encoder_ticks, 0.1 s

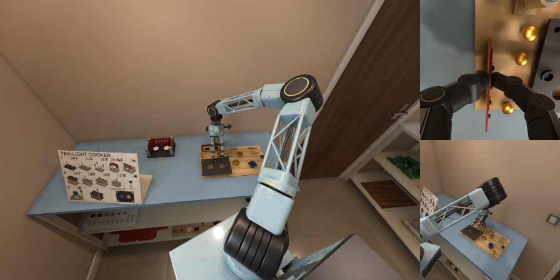R joints 60 61 59 101 -60 60 -135, 679 -229 961, -6 2 -100, -93 37 6, 0, tips 0 -12 175, 30 117 163, 0 8 177, -30 117 164. Torso joints 604. Base. Camera 12 165 1758, 63 -33 -70, -46 -89 0
2727,2738,2716,3199,1370,2731,515,0,0,-12,175,30,117,163,0,8,177,-30,117,164,604,0,0,2048

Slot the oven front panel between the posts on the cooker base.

2728,2736,2717,3200,1371,2732,515,0,0,-1,170,30,109,168,0,-10,168,-30,109,170,604,0,0,2048
